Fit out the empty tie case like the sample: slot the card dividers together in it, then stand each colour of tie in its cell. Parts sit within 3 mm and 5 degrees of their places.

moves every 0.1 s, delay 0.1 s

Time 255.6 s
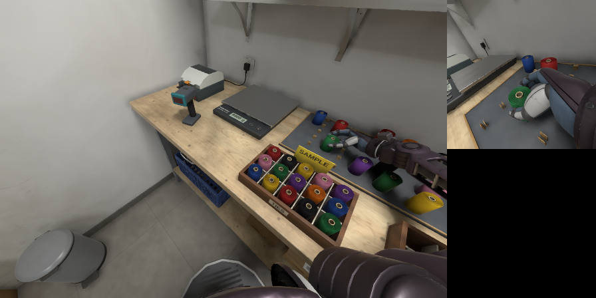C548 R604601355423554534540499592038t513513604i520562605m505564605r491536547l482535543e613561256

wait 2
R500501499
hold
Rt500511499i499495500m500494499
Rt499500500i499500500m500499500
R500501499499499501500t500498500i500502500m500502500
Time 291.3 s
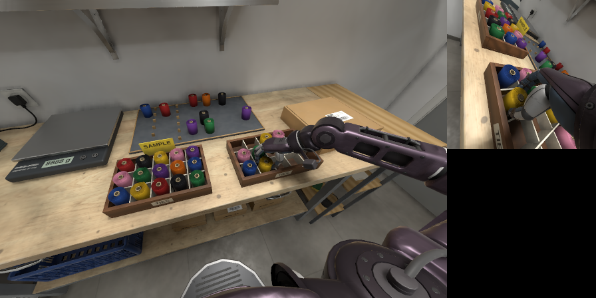C548 R536600327490600501414491550040t513512604i520564606m505565605r492535547l482535543e609554273

R499501500t500512499i500494499m500494499
R499501500500499500500t500504500i500498500m500498500
R499499500t500499500i500501500m500501500
R499497500t500497500i499503500m500503500
R499488500t500495500i500505500m500505500
R497478501500502500500t500494500i500508500m500507500r500500503l500499503
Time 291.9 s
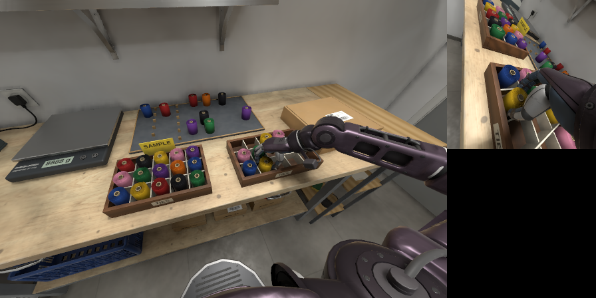C548 R536600327491600501413491549044t513510605i520566606m505566605r492535547l482535543e609554273

R491473511500504499500t500497500i500505500m500505500r500499503
R483473524500507499500m500502500r500499506l501498505
R475482536501510500500t500501500l500500503
R470493543501512500500r500499504l500500502
R468499546501513500500r500500502l500500501e469509544
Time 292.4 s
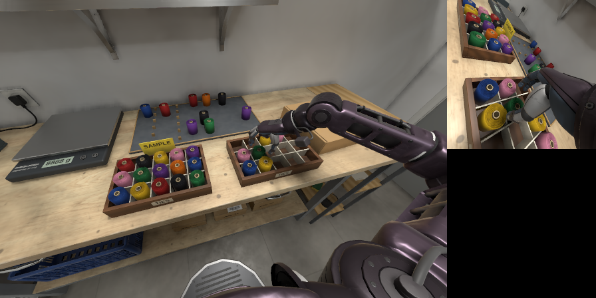C548 R529588337491600502418491557054t513505605i520572606m505572605r492534553l482533548e604556283

R467500547501514500500e467506541
R467500545501514499500r500500501l500500501
R466500544501514499500
R466500544501514499500
R465500545501515499500l501499501
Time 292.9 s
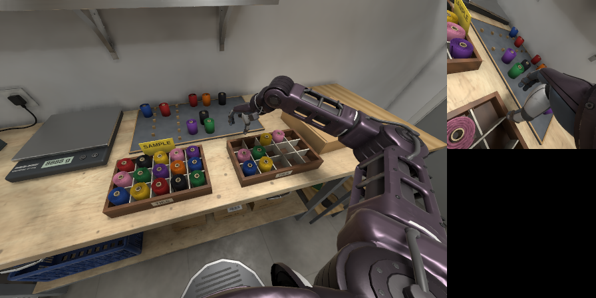C548 R514587359493600504433492574054t513506605i520572606m505572605r492534555l482534549e585559306

R465501543502517499500
R463500542502518499500
R462500539502518499500
R462501535502519499500e441492515
R463501531501519499500e439490509
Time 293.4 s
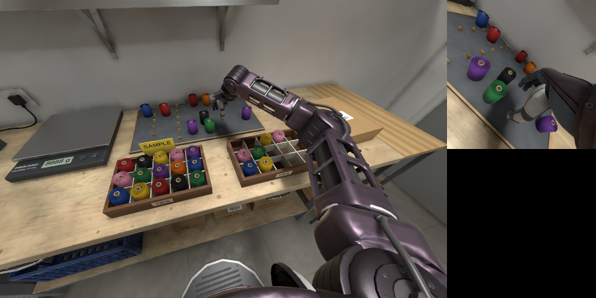C548 R493588385496600507461492592054t513506605i520572606m505572605r492534556l482533550e556559320

R465500528501518499500e435489504
R472503521502515499500
R480506514502511499500
R491507508501506500500
R497507502501502500500
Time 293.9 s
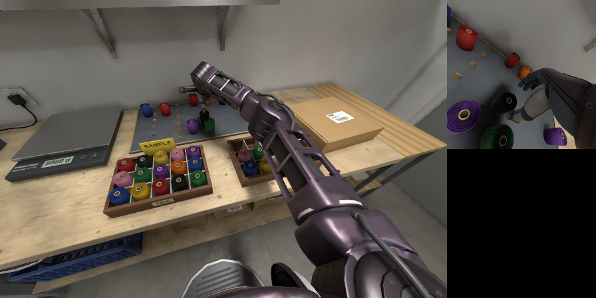C548 R478589399499600508490492599054t513506605i520572606m505572605r492534556l482533550e526554322

R500506499
R500504499
hold
hold
hold
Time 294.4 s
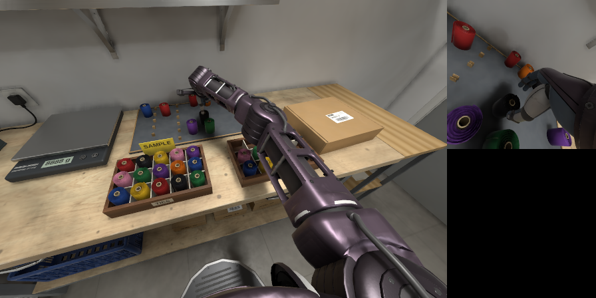C548 R477592400500600508491492599054t513506605i520572606m505572605r492534556l482533550e524556321

hold
hold
R500499498
hold
R500499498
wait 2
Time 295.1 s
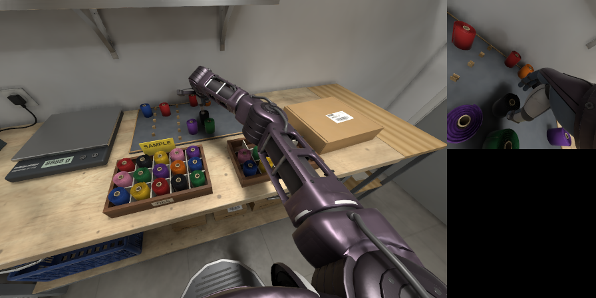C548 R477592400500600508491492599054t513506605i520572606m505572605r492534556l482533550e524556321

R500508499
R501516499
R501519500
R500516499
R499510498
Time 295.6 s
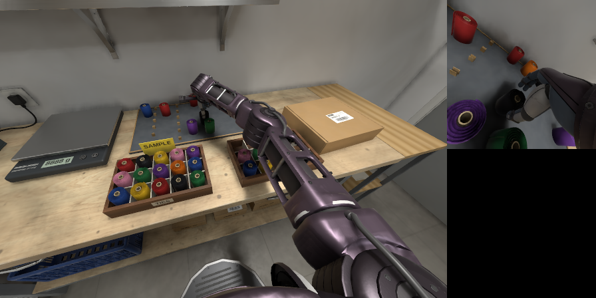C548 R478598400500600508491492599054t513506605i520572606m505572605r492534556l482533550e525559321

hold
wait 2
Rt500505500i500497500m500495500
hold
Ri500496500m500495500
Rt500504500i500496500m500495500
